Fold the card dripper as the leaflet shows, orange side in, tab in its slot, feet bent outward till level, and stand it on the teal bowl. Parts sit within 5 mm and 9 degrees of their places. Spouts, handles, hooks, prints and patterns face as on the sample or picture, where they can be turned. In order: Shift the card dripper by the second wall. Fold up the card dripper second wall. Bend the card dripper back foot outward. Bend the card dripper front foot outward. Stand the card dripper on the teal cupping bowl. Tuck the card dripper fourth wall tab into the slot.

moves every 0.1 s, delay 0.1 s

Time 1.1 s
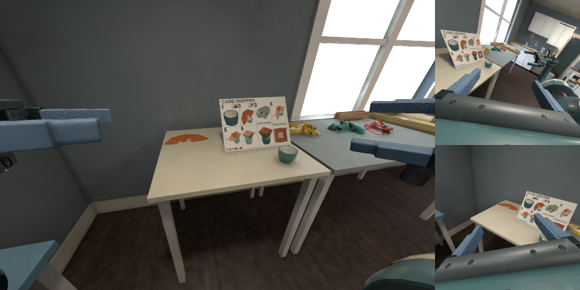C528 R564523309438517576568465564110e619585260 L465516292586511550551486415110e399582268

hold
R500497500 L500497500
R500491500e500491500 L500491500e500491500
R500482500e500482500 L500482500e500482500
R500475500e501475501 L500476500e500476501
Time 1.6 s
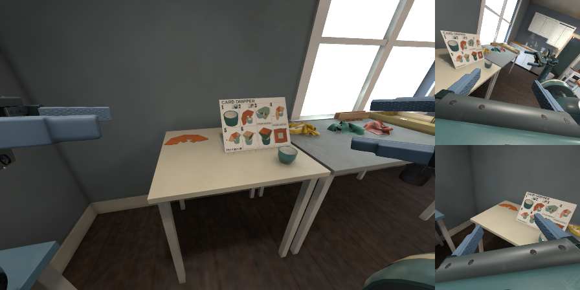C528 R564522309438517576568465564110e620585260 L465515292586511550551486415110e399582269

R500474500e502474502 L500474500e499474502
R500476500e501476501 L500476500e499476501
R500478500e500478500 L500478500e500478500
R500482500e498483498 L500482500e501483498
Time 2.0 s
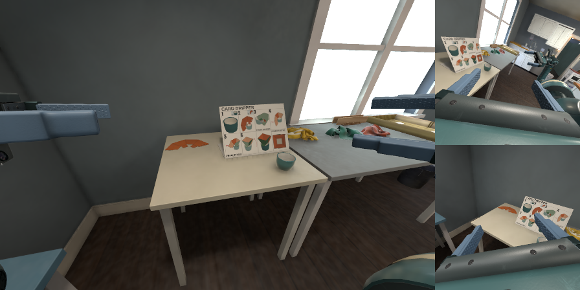C528 R564521309438517576568465564110e620584261 L465514292586511550551486415110e398581269

R500489500e496490497 L500489500e501490496
Le501498497
hold
hold
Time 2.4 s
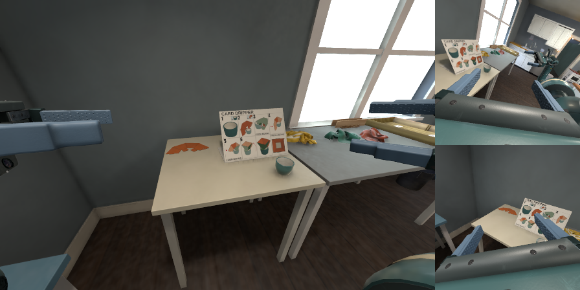C528 R564523309438517576568465564110e619585260 L465516292586511550551487415110e399582268

hold
hold
R500500500 B503500498
B511499492
B521497484
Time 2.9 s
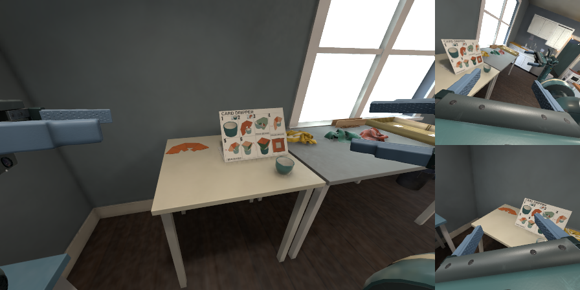C528 R564523309438517576568465564110e619585260 L465516292586511550551487415110e399582269

B532494475
B543493467
B552491461
B558490456
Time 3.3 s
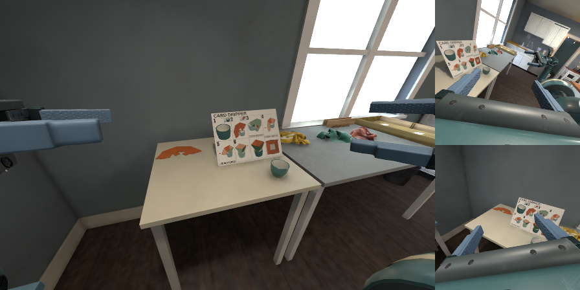C528 R564523309438517576569465564110e619585261 L465516292586511550551487415110e399582269

B563489452
B566488449
B569487447
B568487447
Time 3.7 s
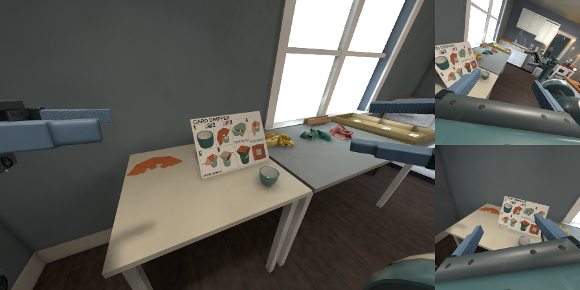C528 R564523309438517576568465564110e619585260 L465516292586511550551487415110e399582269

B567488448
B563489451
B558490456
B551491461
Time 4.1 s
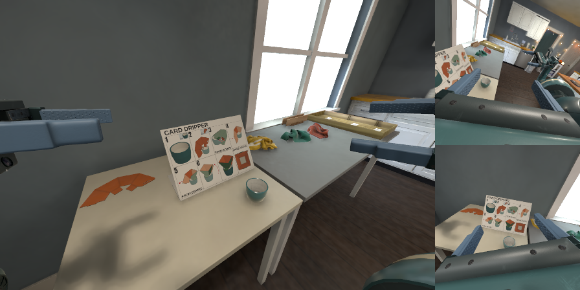C528 R564523309438517576568465564110e619585260 L465516292586511550551486415110e399582268

B544492466
B534494473
B524497482
B513499491
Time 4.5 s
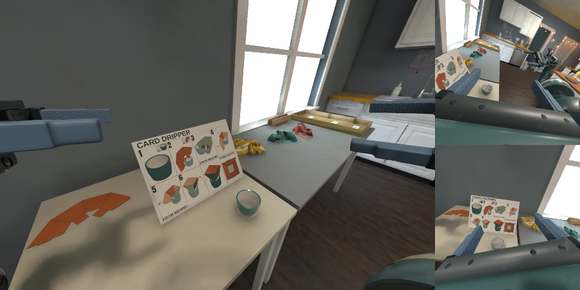C528 R564523309438518576568465564110e619585260 L465516292586511550551486415110e399582268

hold
hold
hold
hold
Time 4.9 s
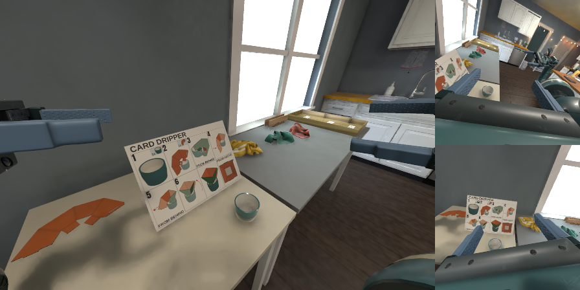C528 R564523309438517576568465564110e619585260 L465516292586511550551486415110e399582268

hold
hold
L487507512499500503478
L474515525498501505500
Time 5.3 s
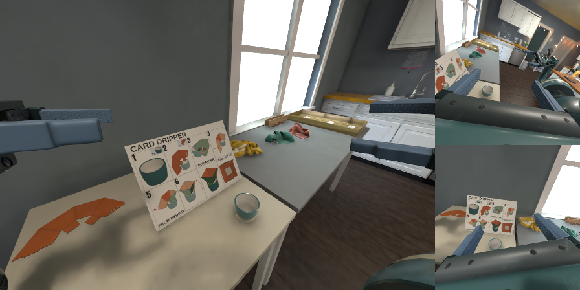C528 R564523309438517576568465564110e619585260 L465516292586511550551486415110e399582268

L466521533497501507500
L465523535496501508500e494504491
L464523536496501509500e494500494
L463524536496501509500e493497495
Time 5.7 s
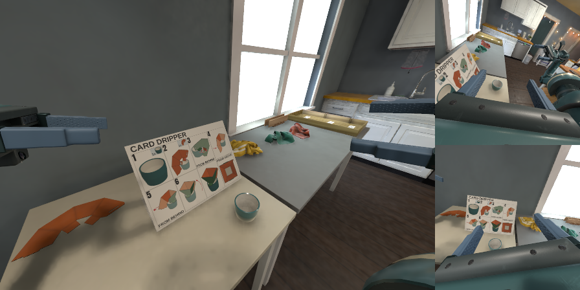C528 R564523309438517576568465564110e619585260 L453523304585521548551488415088e396585264

L464525535496501509500e492494497
L465526535496501509500e492491499
L465527535496500510500e490487499
L465528535495500511500e484481496
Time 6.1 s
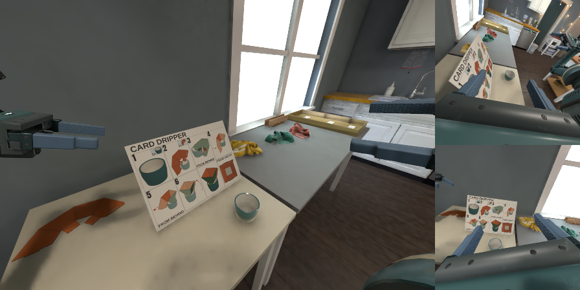C528 R564523309438517576568465564110e619585260 L438533319583534545550489414088e393582263

L465529534495501512500e485479498
L465530533495501512500e487477500
L466532533495501513500e490475503
L465534532495501513500
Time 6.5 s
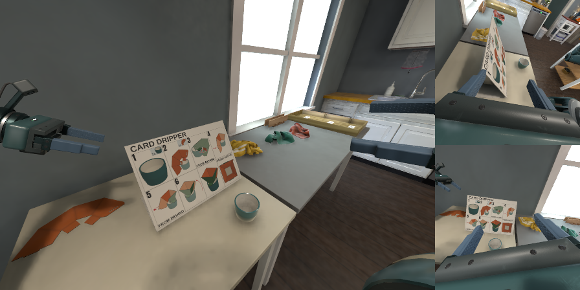C528 R564523309438517576568465564110e619585260 L423545333577550540550491414088e388574262

L466535530494501514500
L467538529493501516500
L468540526493501517500
L468542523493502518500
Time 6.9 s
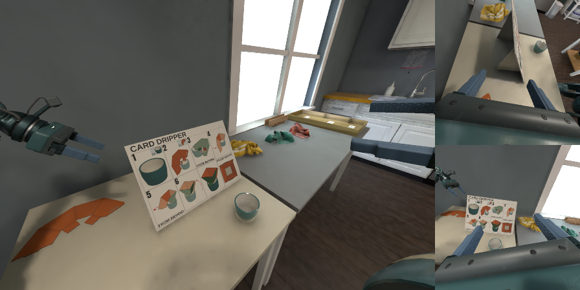C528 R564523309438517576568465564110e619585260 L409560346566567533550493413088e388564267

L470542518493502518500
L472542514493502518500
L474542507493502519500
L475542501493502519500
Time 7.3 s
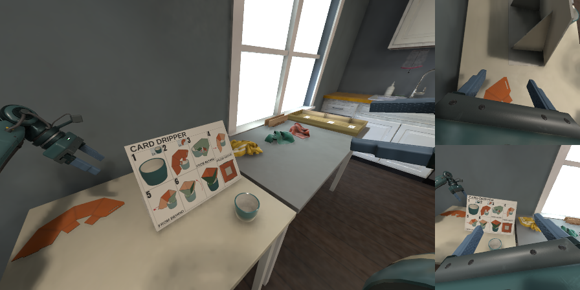C528 R564523309438517576568465564110e619585260 L396578353549584523548496412088e392555274

L476542495492502518500
L475541491492502518500
L475541487493502518500
L474540484493502518500
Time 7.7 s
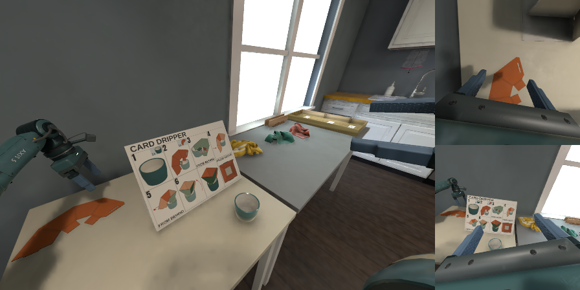C528 R564523309438517576568465564110e619585260 L386595352526596511545498411088e395556275

L476537481493502516500
L480531481494502513500
L487520486496501508500
L495508494
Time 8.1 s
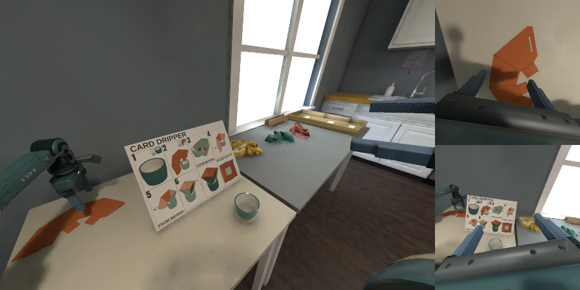C528 R564523309438517576568465564110e619585260 L376611344503600501543500410088e391563271

L499501499500500501500
hold
hold
L497512503500499500500
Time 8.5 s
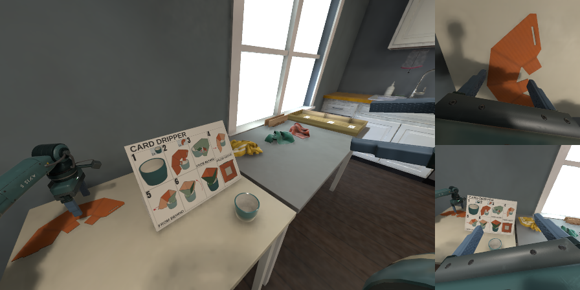C528 R564523309438517576568465564110e619585260 L375613343500600500543500410088e390564270

L494523506
L495523505
L498514503
L500509500
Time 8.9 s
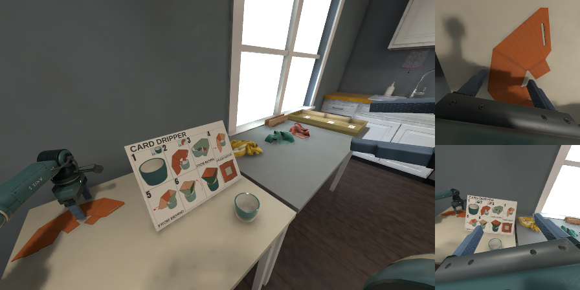C528 R564523309438517576568465564110e619585260 L373620344500600500543500410088e394565272

L500507500
L500504500500499500500
hold
hold
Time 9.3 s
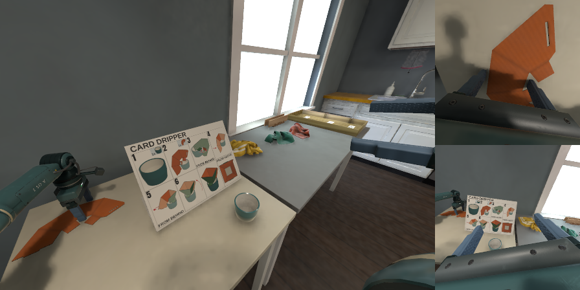C528 R564523309438517576568465564110e619585260 L373622345500600500544500410088e394565273

L500503500500500500486
hold
hold
hold
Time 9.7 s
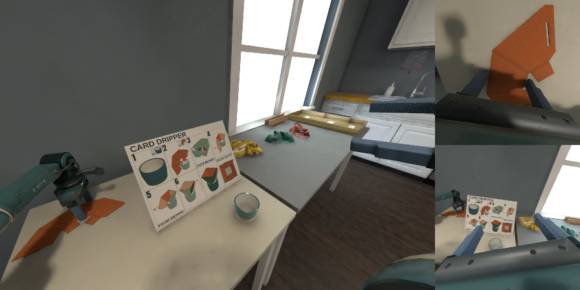C528 R564523309438517576568465564110e619585260 L373622345500600500544500410077e394565273

hold
L500503500500500501496
hold
hold
R499500502500499500460 L501495495
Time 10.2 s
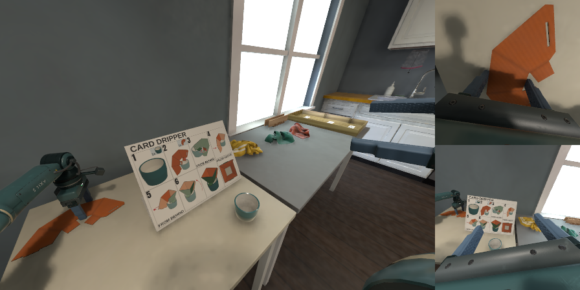C528 R564523309438517576568465564110e619585260 L373622345500600500544500410077e394565273

R499500505501498500460 L502486488501499499500e484508482
R498501509502496500460 L507479477502496497500
R498502513503494500460 L512478468503493495500
R496504517503493500460 L517478462504492494500
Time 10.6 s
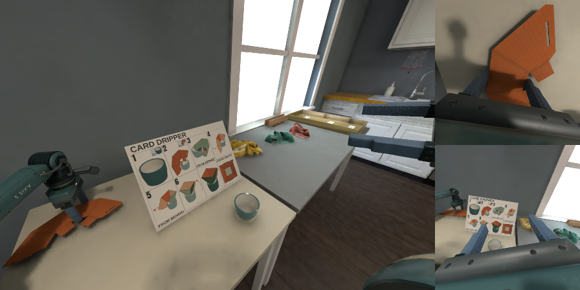C528 R563523312434516574566464566083e619586260 L375616338502600502547501412077e388569266

R493507520504492500460 L521475459505490493500
R487512521504491500466 L526474458505489492500
R481518520505491499500 L530475460505489491500
R474523519505490499500 L534476464505489491500
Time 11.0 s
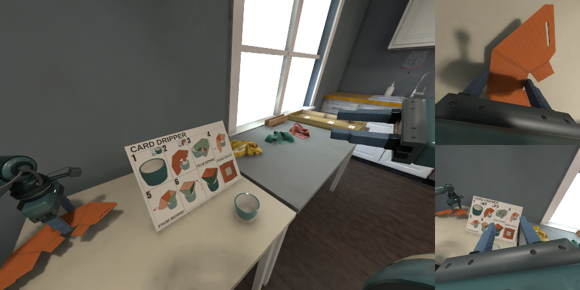C528 R559527320425512566557460572047e617589260 L384606321510599511559503419077e377573246

R469526518505490500500 L538476467505488491500
R465529516505489500500 L543477472506487490500
R460531513505489500500 L547477478506487490500
R457532510505489499500 L550479484506487490500e500506490
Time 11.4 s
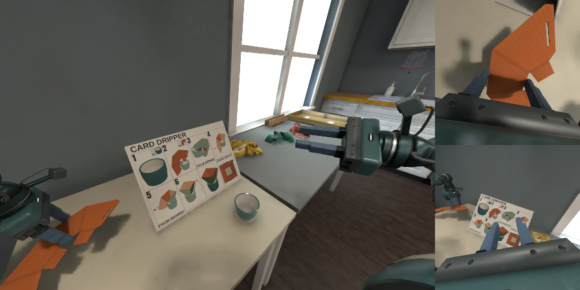C528 R543539328415507552544453577036e611596260 L403595307519595524574501433077e371573229

R456532506505489499500 L552481490506487490500e503508500
R457531501505489499500 L555482497506488491500
R458528496505490500500 L555482503506489491500
R460525492505490500500 L555484508506489492500
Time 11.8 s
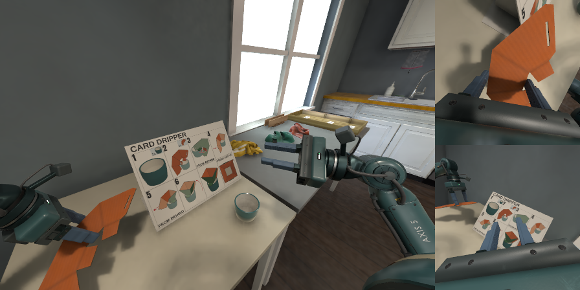C528 R527550329409504540532448579036e608599262 L422588305525591534584498445077e372575230

R463521490504491500500 L554486512506489492500
R466519488504491499500 L554488516505490493500
R469516486504491499500 L553488519505491493500
R472515486503492499500 L552489522505491494500
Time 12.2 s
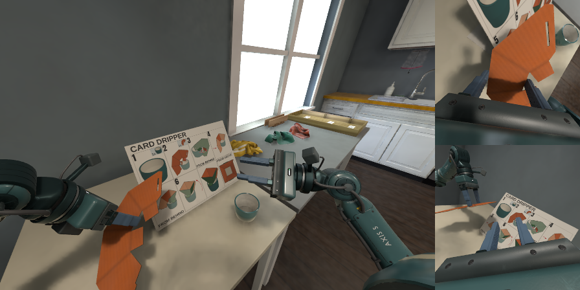C528 R511559324404502527521442579036e601605264 L447582311528584546591491460077e383581251

R475513486503492500500 L551490523505491494500
R477512488503493500500 L549490525504492494500
R480511492503493500500 L548490527504492495500
R482511497503494500500 L544491527504493495500
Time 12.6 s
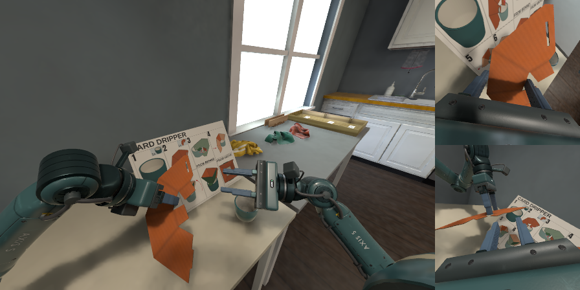C528 R502564320402501518514439578036e598607265 L466578320529579554594486469077e394581264

R486510500502495500500 L538493524504494496500
R490507501501496499500 L525496516503496497500e524501515
L512498508
R499501500
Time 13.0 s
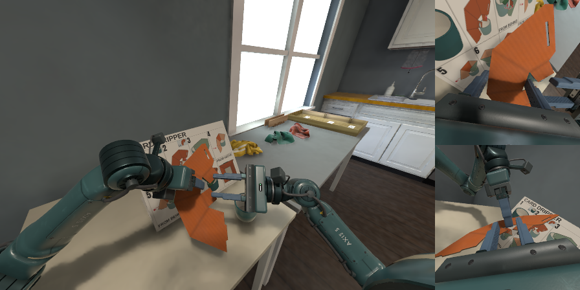C528 R496567320401501511508437577036e594609268 L479576328528575559596483476077e408580276

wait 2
L500500500
hold
R502503504
R504506509500498501500
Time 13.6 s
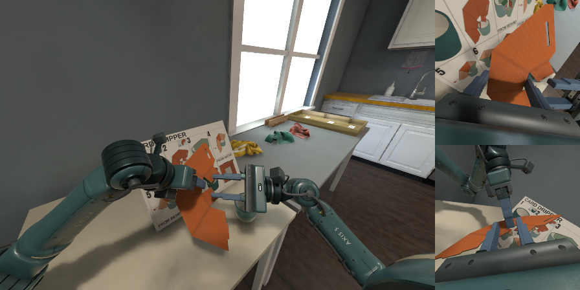C528 R496567320401501511508437577036e594609268 L480576329528575560596483476077e409580276

R503510513
R502514514
R499516513
R497514510
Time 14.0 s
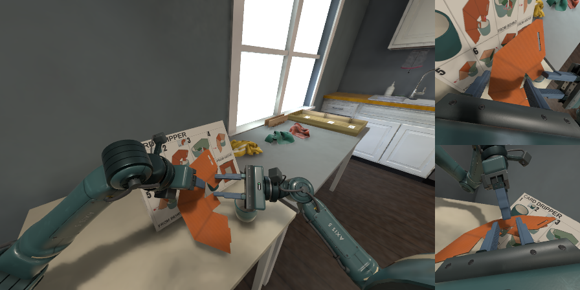C528 R497572326400500509507437577036e591610269 L480576329528575560596483476073e409580276

R497509506
hold
hold
hold
